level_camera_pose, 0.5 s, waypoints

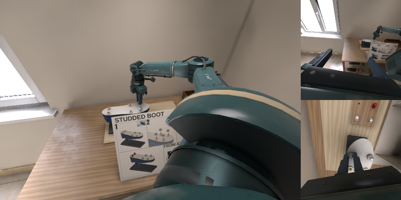R -66 456 576, -1 100 0, 53 0 -85, 15. L -374 32 -198, -15 45 88, 99 13 11, 110. Base. Head -54 38. Camera 633, 0 62 79, 100 0 0
R483614394499600500553500415015 L406508200485545588599513511110 B500500500 E500500

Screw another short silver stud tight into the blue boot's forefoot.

R483614394499600500537500407008
